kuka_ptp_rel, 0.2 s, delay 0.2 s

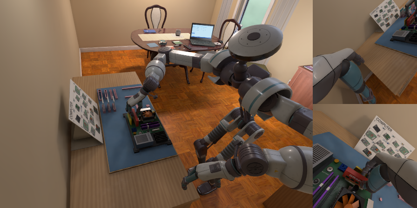R joints 101 60 -82 122 45 -73 66, 690 -225 109, -1 -3 -100, 100 1 -1, 11, tips 22 41 153, 34 73 154, 9 72 155. L joints 56 100 -29 129 86 -49 18, 558 415 237, -1 1 -100, -94 34 1, 119, tips 22 14 152, 30 -130 154, 6 -130 154. Torso joints 428. Base. Camera 918 674 949, -31 -72 -63, -94 33 9

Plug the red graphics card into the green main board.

R: PTP_REL {A1 -0.09, A2 0.05, A3 0.00, A4 0.00, A5 -0.07, A6 0.07, A7 -0.01}
R: GRIP(0.0)
R: SET_thumb({thumb_x 1.5, thumb_y 8.1, thumb_z -6.5})
R: SET_index({index_x -0.8, index_y -5.7, index_z -3.4})
R: SET_middle({middle_x -0.5, middle_y -4.1, middle_z -3.0})
